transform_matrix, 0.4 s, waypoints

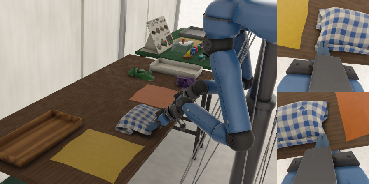R 317 -112 855, 67 -5 -74, -8 -100 0, 3. L 334 127 854, 67 -6 -74, -9 -100 0, 1. Base. Camera -81 1452 1632, 32 -86 -40, -92 -38 7
right matrix: 0.741 -0.083 0.666 0.317 -0.064 -0.997 -0.054 -0.112 0.668 -0.003 -0.744 0.855; gripper: 0.003
left matrix: 0.741 -0.089 0.665 0.334 -0.064 -0.996 -0.062 0.127 0.668 0.003 -0.744 0.854; gripper: 0.001
base: 0.000 0.000 0.000

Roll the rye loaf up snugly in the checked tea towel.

right matrix: 0.792 -0.083 0.605 0.329 -0.063 -0.997 -0.054 -0.114 0.608 0.005 -0.794 0.833; gripper: 0.005
left matrix: 0.791 -0.089 0.605 0.346 -0.071 -0.996 -0.054 0.126 0.607 0.000 -0.794 0.834; gripper: 0.000
base: 0.000 -0.001 0.000
